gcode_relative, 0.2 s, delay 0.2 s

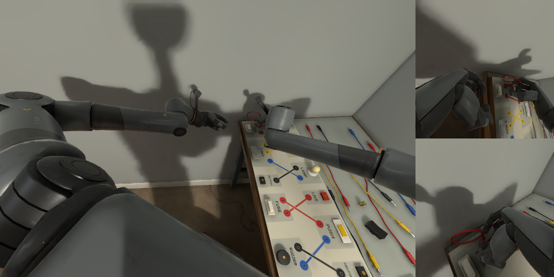R 675 45 872, 17 48 -86, 89 -45 -8, 6, tips 17 30 108, 25 62 109, 6 44 75, -13 40 66. L 556 159 906, 13 -95 -30, -73 -29 61, 10, tips 17 -28 108, 26 -64 109, 6 -44 75, -13 -41 66. Base. Head 28 52. Camera 132 14 1391, 53 30 -79, 47 -88 -2

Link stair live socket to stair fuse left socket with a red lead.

T1 G91 G1 X-0.7 Y-0.1 Z3.1 A-7.1 B1.7 C0.4 S5.0
